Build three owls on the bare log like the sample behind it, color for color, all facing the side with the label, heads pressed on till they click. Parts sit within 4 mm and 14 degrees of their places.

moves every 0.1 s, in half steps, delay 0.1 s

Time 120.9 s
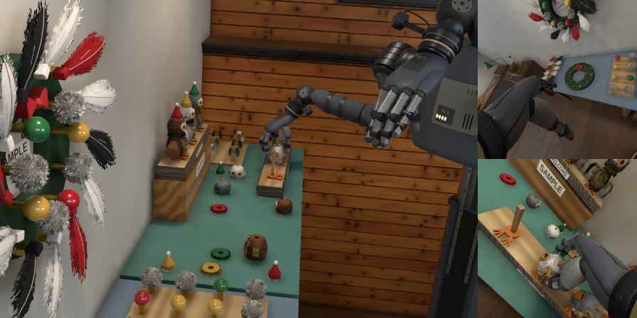C521 R542671714504600501401505487051t514509625i525576626m505576625r490543556l478542551e630628679 L569570476500600500579500561096t515512623i521394624m504394625r487393622l472396602e654555456

R500494500t501496500i499509500m501509500r500497505l500499503
R500480500t501499500i499507500m501506500r500499505l501499505
R500464500r500500504
R500448498500498500500m500502500r500501503l500500503
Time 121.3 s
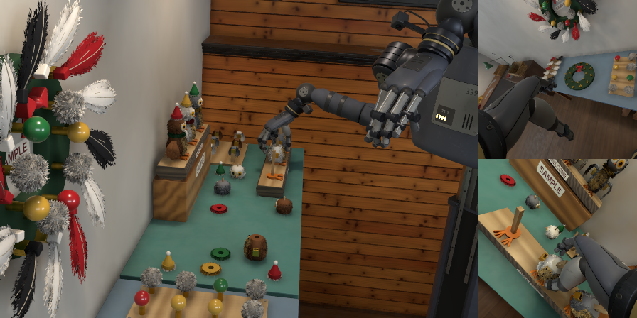C521 R542669714504600501401505487066t515505625i524586626m506586625r490540561l478540555e630628679 L569570476500600500579500561096t515512623i521394624m504394625r487393622l472396602e654555456

R497446484500490500500r500500502l500500502
R493456456500478500500r500500502
R490468429500464500500
R487476405498450500500r500499501l501499501e490502502
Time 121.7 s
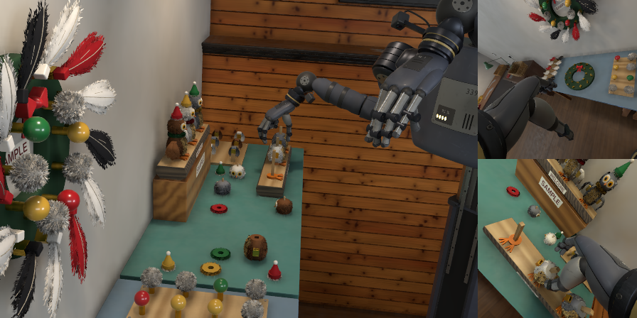C521 R541659710504600502402505478068t515505625i523588626m506588625r490541565l478540558e630624682 L569570477500600500579500561096t515512623i521394624m504394625r487393622l472396602e654555456

R484482389498442500500r500499501
R481486385498440500500
R483488385498438500500
R483492385498438500500
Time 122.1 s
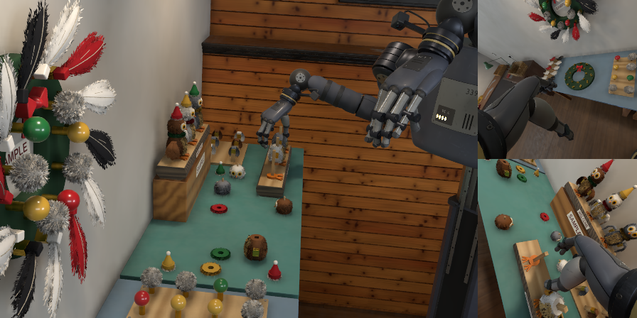C521 R538654688503600503419504441068t515505625i523588626m506588625r490540566l479539559e627624683 L569570476500600500579500561096t515512623i521394624m504394625r487393622l472396602e654555456

R483494385498440500500
R483496385498440500500
R481496385496438501500
R481498383496438501500
